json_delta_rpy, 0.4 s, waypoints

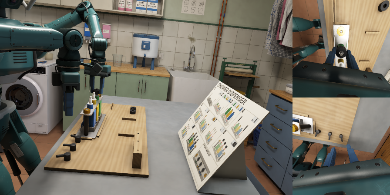R 389 -305 184, 0 -1 -100, 42 -91 1, 35. L 411 60 157, 0 0 -100, 98 -22 0, 32. Base. Camera 590 -981 426, 5 96 -26, 99 -2 10

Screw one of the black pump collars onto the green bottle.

{"left": {"position": {"x": 0.4, "y": -0.4, "z": -5.9}, "grip": 0.00}, "base": {"forward": 0.0, "left": 0.1, "turn_left": 0.0}}
